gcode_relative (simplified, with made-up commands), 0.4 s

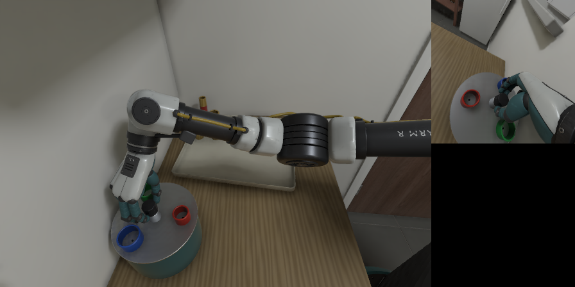R 515 -607 909, 0 0 -100, 88 47 0, 31, tips 15 23 124, 23 70 125, 7 70 125, -10 40 66, -22 39 60. Base. Camera 520 -284 1325, -39 -63 -67, -80 59 -9

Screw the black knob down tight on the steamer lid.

G91 G1 X-0.8 Y-0.2 Z-0.2 A0.1 B0.2 C-17.5 S27.6
M100 (thumb) 0.0 -3.7 0.2
M100 (index) 0.0 -3.0 0.0
M100 (middle) 0.0 2.4 0.1
